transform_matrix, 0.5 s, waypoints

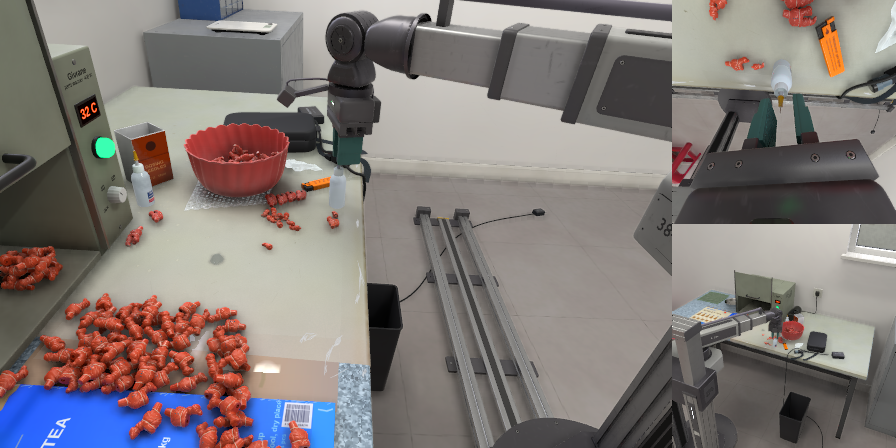R 537 -279 862, 0 0 -100, 26 -97 0, 24. Camera 547 382 1148, 0 -84 -55, -100 -3 5
matrix: 0.967 0.255 0.001 0.537 0.255 -0.967 0.002 -0.279 0.002 -0.001 -1.000 0.862; gripper: 0.024

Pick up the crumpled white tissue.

matrix: 0.967 0.255 0.000 0.537 0.255 -0.967 0.001 -0.279 0.000 -0.001 -1.000 0.892
